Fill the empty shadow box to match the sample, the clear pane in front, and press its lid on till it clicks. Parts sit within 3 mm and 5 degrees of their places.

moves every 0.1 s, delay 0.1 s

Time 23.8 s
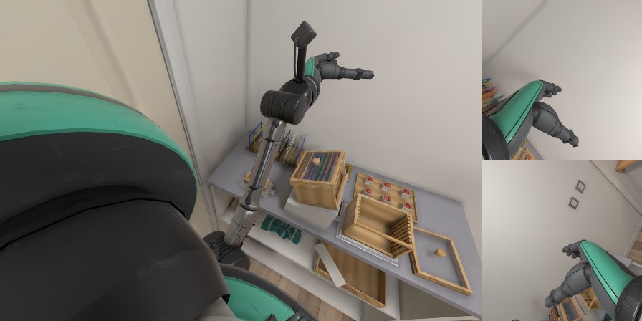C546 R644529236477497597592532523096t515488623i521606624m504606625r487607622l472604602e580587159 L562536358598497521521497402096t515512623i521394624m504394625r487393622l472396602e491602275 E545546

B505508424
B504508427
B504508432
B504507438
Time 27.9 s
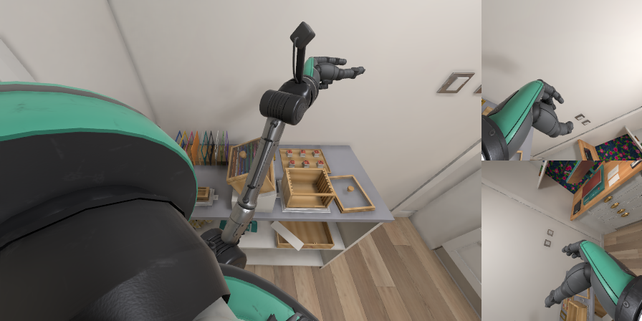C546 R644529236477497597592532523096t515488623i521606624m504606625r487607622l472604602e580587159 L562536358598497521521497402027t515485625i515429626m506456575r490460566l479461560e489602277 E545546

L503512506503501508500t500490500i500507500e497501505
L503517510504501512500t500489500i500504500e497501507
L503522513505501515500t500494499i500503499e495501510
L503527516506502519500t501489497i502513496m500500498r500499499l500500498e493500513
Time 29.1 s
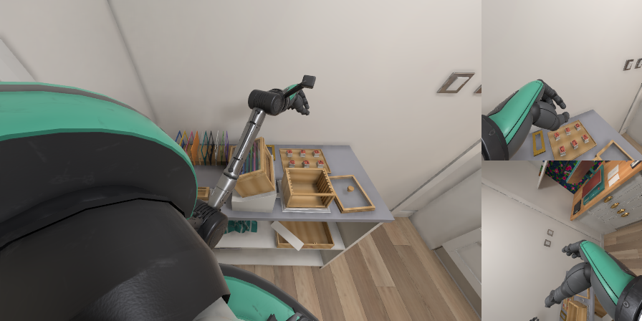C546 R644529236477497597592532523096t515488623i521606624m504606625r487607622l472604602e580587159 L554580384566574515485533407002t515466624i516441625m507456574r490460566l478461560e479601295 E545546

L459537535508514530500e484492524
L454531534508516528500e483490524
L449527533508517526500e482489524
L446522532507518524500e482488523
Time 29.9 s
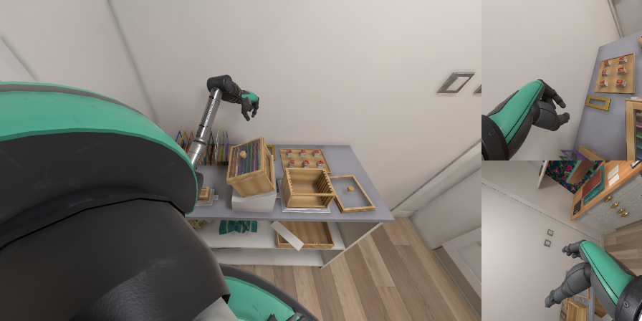C546 R644529236477497597592532523096t515488623i521606624m504606625r487607622l472604602e580586159 L509603411507598519423517439003t515467624i516440625m507456574r490460566l478461560e464592315 E545546

L443498519507519512500e480484516
L442497515506518509500e480484514
L440494510505517507500e478484512
L439491505504515505500e477484510
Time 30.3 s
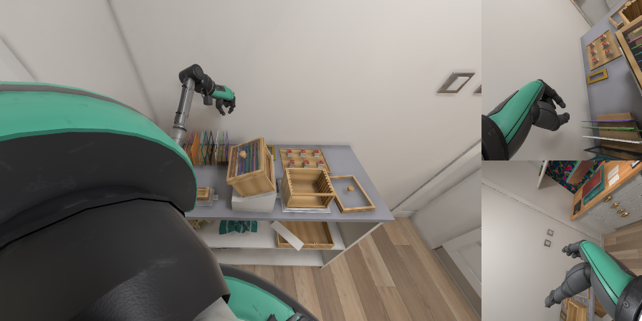C546 R644529236477497597592532523096t515488623i521606624m504606625r487607622l472604602e580587159 L483602419499596527407509465003t515467624i516440625m507456574r490460566l478461560e455585322 E545546

L440489500503514503500e477484508
L445487496504513501500e478485506
L452486494504512500500e480486504
L460486494504510500500e483487504
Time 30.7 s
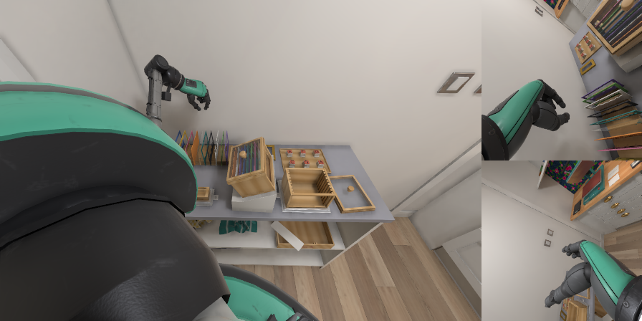C546 R644529236477497597592532523096t515488623i521606624m504606625r487607622l472604602e580587159 L458597419503594533401508485003t515467624i516440625m507456574r490460566l478461560e445579325 E545546

L468487495504509499500e487489503
L477489496504507499500
L485492497503504499500
L492495498501502500500
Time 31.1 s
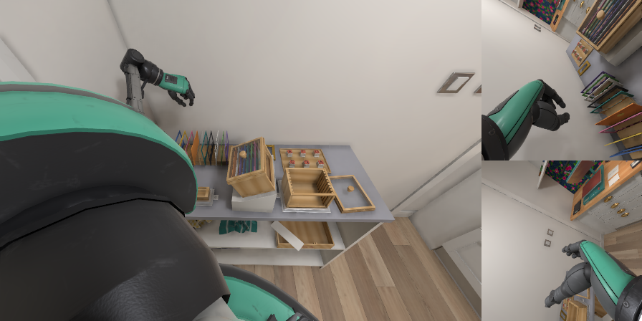C546 R644529236477497597592532523096t515488623i521606624m504606625r487607622l472604602e580587159 L446591417509592539401510498003t515467624i516440625m507456574r490460566l478461560e439574327 E545546

hold
hold
hold
hold
hold
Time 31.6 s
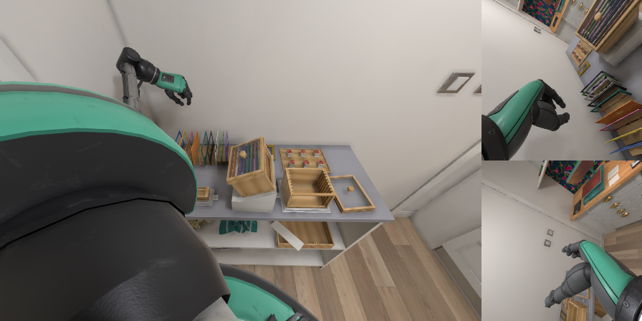C546 R644529236477497597592532523096t515488623i521606624m504606625r487607622l472604602e580586159 L445591417509592539401510499003t515467624i516440625m507456574r490460566l478461560e438573327 E545546

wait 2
L500508500
L500518500
L501529500
L501536500
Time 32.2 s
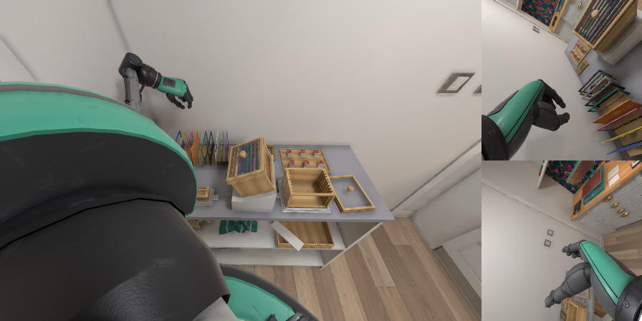C546 R644529236477497597592532523096t515488623i521606624m504606625r487607622l472604602e580586159 L445596417509592539401510499003t515467624i516440625m507456574r490460566l478461560e438574326 E545546

L500543500
L499546500
L500542500
L500535500
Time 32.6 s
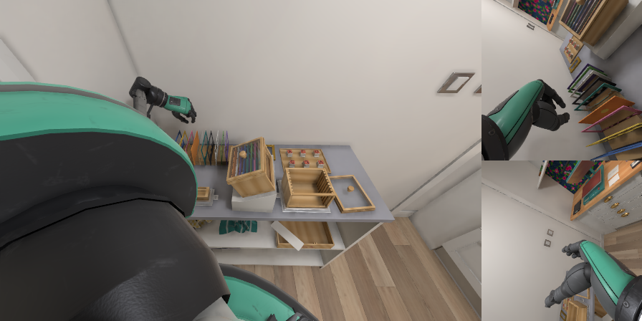C546 R644529236477497597592532523096t515488623i521606624m504606625r487607622l472604602e580587159 L445615417509592539401511499003t515467624i516440625m507456574r490460566l478461560e439578323 E545546

L500526500
L500516500
L500508500
L500503500
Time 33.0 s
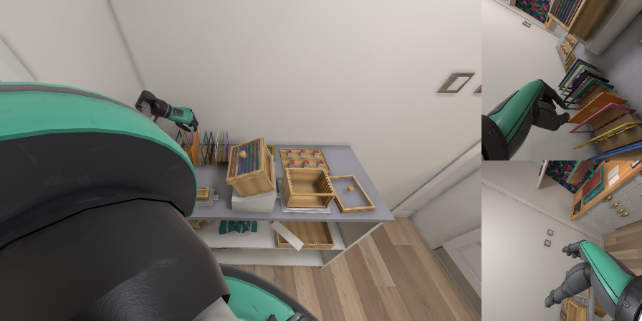C546 R644529236477497597592532523096t515488623i521606624m504606625r487607622l472604602e580587159 L445625417509592539401510499003t515467624i516440625m507456574r490460566l478461560e440579323 E545546

L500501500
L500500500500501500500
hold
hold
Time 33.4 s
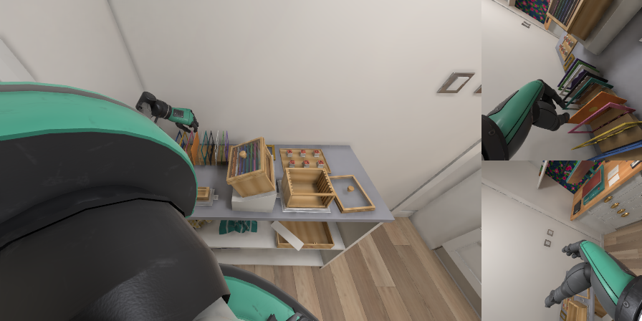C546 R644529236477497597592532523096t515488623i521606624m504606625r487607622l472604602e580587159 L445626417510592539401510500003t515467624i516440625m507456574r490460566l478461560e440579323 E545546

L500500500
hold
L500500500
L500505500
L500511499
L500513499
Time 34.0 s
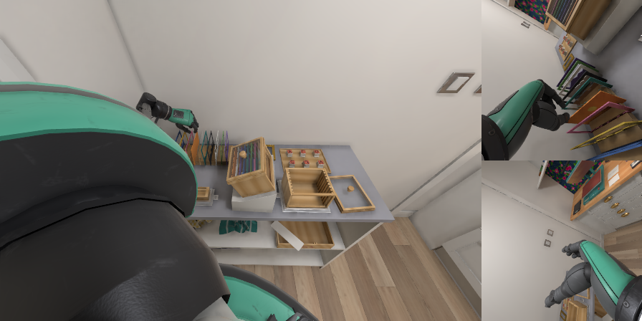C546 R644529236477497597592532523096t515488623i521606624m504606625r487607622l472604602e580586159 L445627417510592539401510500003t515467624i516440625m507456574r490460566l478461560e440579324 E545546

L500514499
L500514499
L500514499
L500512499500499501500
